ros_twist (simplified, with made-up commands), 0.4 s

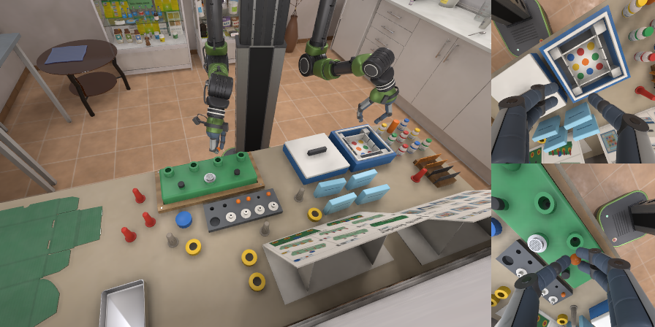R 472 -234 162, 1 1 -100, -94 35 0, 8, tips 0 -12 145, 12 13 147, -12 14 147. L 396 390 218, 0 0 -100, 37 93 0, 44, tips 0 31 145, 12 -30 147, -12 -30 147. Base. Camera 1077 -209 814, -62 9 -78, 9 99 4

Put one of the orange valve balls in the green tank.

right_twist: {linear: {x: -0.001, y: -0.002, z: -0.013}, angular: {x: 0.00, y: 0.00, z: 0.00}}
right_gripper: {position: 0.000}
right_thumb: {thumb_x: 0.000, thumb_y: 0.000, thumb_z: 0.000}
right_index: {index_x: 0.000, index_y: 0.000, index_z: 0.000}
right_middle: {middle_x: 0.000, middle_y: 0.000, middle_z: 0.000}
left_twist: {linear: {x: 0.000, y: 0.000, z: 0.000}, angular: {x: 0.00, y: 0.00, z: 0.00}}
left_gripper: {position: 0.044}
left_thumb: {thumb_x: 0.000, thumb_y: 0.000, thumb_z: 0.000}
left_index: {index_x: 0.000, index_y: 0.000, index_z: 0.000}
left_middle: {middle_x: 0.000, middle_y: 0.000, middle_z: 0.000}
cmd_vel: {linear: {x: 0.000, y: 0.000}, angular: {z: 0.000}}
